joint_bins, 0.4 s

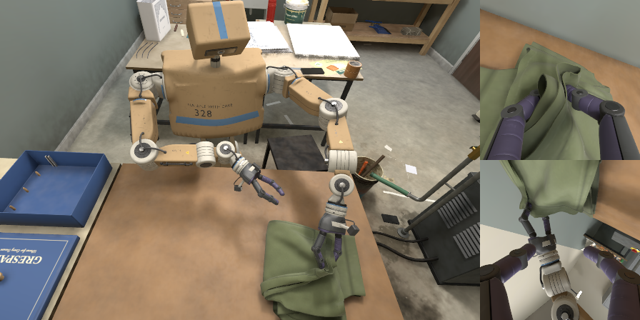R joints 74 3 -85 94 -6 -49 -44, 509 156 955, 70 67 -25, -68 53 -50, 60, tips 0 -39 146, 0 38 147. L joints 100 25 -108 49 -29 8 -139, 732 244 919, 73 -32 -61, -7 -92 39, 1, tips 0 10 144, 0 -7 143. Torso joints 389. Base. Camera 907 -65 1630, -64 14 -75, 16 99 4

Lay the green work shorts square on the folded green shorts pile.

103 118 178 151 62 79 173 156 128 121 128 128 134 128 125 132 128 124 133 126 128 0 128 128 128 128 128 128 128 128 128 128
